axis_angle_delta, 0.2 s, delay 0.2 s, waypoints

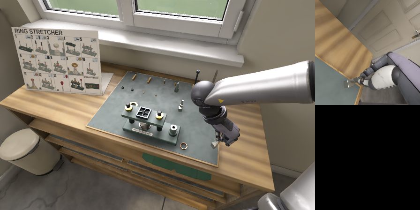R 317 -277 893, 0 0 -100, -64 -76 0, 0, tips 12 31 105, 14 44 106, 6 37 57, -8 35 50. Base. Head -12 49. Camera 127 -19 1337, 65 -14 -75, -21 -98 0

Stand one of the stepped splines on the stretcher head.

position: 2.7 4.6 8.1; rotation: 0.01 -0.01 1.00 9.0; gripper: 0.0; thumb: 0.1 0.9 -0.3; index: 0.0 -0.2 -0.2; middle: 0.0 0.0 0.0; ring: 0.0 0.0 0.0
base: 0.0 -0.1 0.0
head: -0.2 0.0
